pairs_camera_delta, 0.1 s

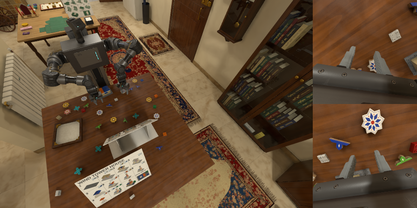R -560 -15 1278, -5 55 83, -86 41 -32, 48. L -326 -118 1347, -2 68 73, -97 -19 15, 48. Base. Camera 1156, 5 -55 -83

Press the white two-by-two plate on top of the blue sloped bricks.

R: position x=+44 y=-20 z=+24 rotation rx=+0.0 ry=+0.1 rz=-0.1 | L: position x=+71 y=+5 z=+7 rotation rx=-2.5 ry=-5.9 rz=-9.2 | base forward=+0 left=+0 turn_left=+0.0
